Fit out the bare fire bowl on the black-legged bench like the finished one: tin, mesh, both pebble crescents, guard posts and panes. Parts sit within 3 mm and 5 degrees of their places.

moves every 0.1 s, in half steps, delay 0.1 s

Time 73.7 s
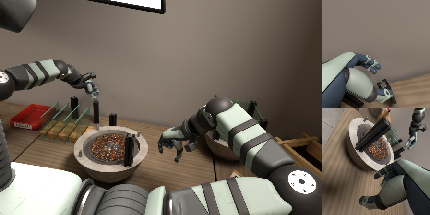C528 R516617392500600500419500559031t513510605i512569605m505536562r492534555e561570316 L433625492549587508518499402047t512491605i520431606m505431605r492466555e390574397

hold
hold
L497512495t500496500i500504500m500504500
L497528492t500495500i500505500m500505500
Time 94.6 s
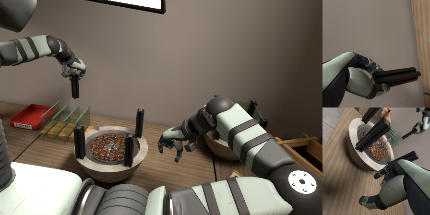C528 R516617392500600500419500559031t513510605i512569605m505536562r492534555e561570316 L413601487466587535427499432019t513479605i520448605m506447605r492466548e388554388

L561488402501544498500e445454460
L562496400500546500500e451468468
L562500400500546500500r500499499
L565498397498546499500
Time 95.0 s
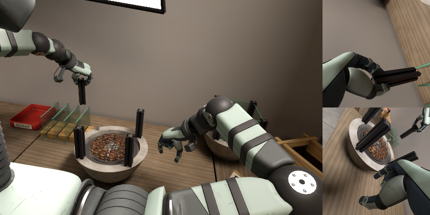C528 R516617392500600500419500559031t513510605i512569605m505536562r492534555e561570316 L426598469478587545411500455019t513479605i520448605m506447605r492465548e377542379

L563498399498544499500
L561498402498544499500
L558498408500542500500
L548498423500536500500
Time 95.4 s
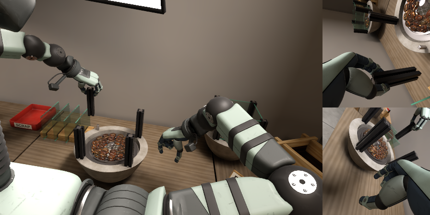C528 R516617392500600500419500559031t513510605i512569605m505536562r492534555e561569316 L441598448494587549401501487019t513479605i520448605m506447605r492464547e371537373

L534498445498526499500
L519498466498516499500
L510498479500508500500
L505498488500504500500
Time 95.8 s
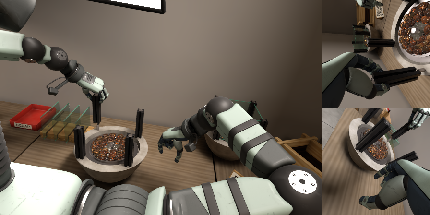C528 R516617392500600500419500559031t513510605i512569605m505536562r492534555e561569316 L450597436505587549400501508019t513479605i520448605m506447605r492464547e370536371

hold
hold
hold
L496508499500502500500
L496516499
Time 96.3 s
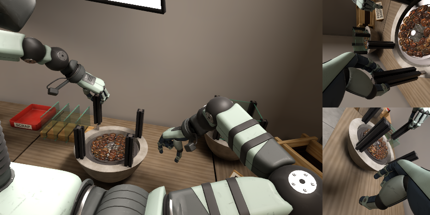C528 R516617392500600500419500559031t513510605i512569605m505536562r492534555e561569316 L450597435506587549400501509019t513479605i520448605m506447605r492464547e371536371

L496520499
L497516497
L497516497
L497520497
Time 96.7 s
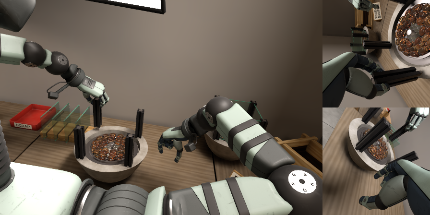C528 R516617392500600500419500559031t513510605i512569605m505536562r492534555e561569316 L450601435506587549401501510019t513479605i520448605m506447605r492464547e371537373

L497520497e498512514
L498516499
L498508499
hold
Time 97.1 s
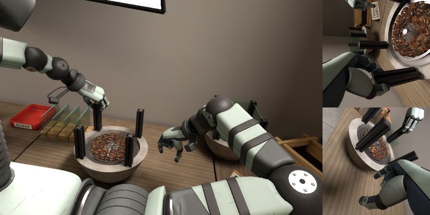C528 R516617392500600500419500559031t513510605i512569605m505536562r492534555e561569316 L450605435506587549400501510019t513479605i520448605m506447605r492464547e370539375

hold
R497498497500518500500 L497500497t500492498i499504499m499503499
R496498499500538500500e510534498 Lt501500500i500500501m500501500
R496498499500552500500e511540499 Lt500501500i500499500m500499500
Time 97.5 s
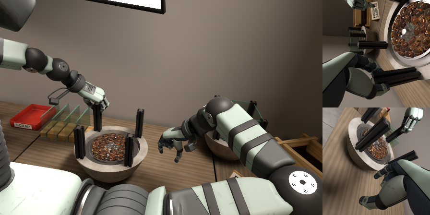C528 R516617392500600500422500563031t513510605i512569605m505536562r492534555e561570316 L450606435506587549400501510019t512479605i520448605m506447605r492464547e370539375

R497498497500556500500e507528501
R498498499500550500500 Lt500501500i500499499m500499500
R498498499500538500500e501506508 Li500499500m500499500
R497496497501522498500 Lt500505500i500495500m500494500
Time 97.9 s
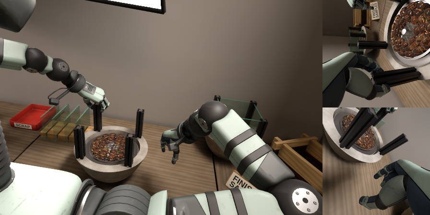C528 R516617392500600500451500587031t513510605i512569605m505536562r492534555e563576315 L450606435506587549400501510022t512481605i520446606m506446606r492464547e370539375

R497498497 Lt500507500i500491500m500490500r500501504
Lt500505500m500492500
Lt500501500r500501504
Lr500501505
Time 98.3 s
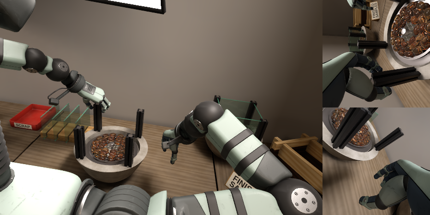C528 R516617392501600500460500592031t513510605i512569605m505536562r492534555e563577316 L450606435506587549400501510036t512486605i520439605m506437606r492465550e370539375

L497494497
L497476497r500501503
L496456499t500499500
L492438503r500500501
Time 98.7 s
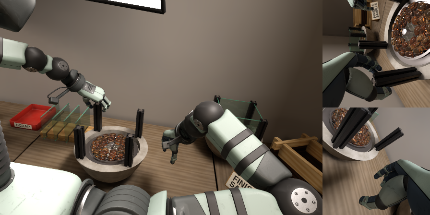C528 R516617392501600500460500592031t513510605i512569605m505536562r492534555e563577316 L450604435506587549400501510037t512486605i520437605m506436606r492466554e370538374

L483432514
L463466537502502501500
L445510558500502503500
L438540568
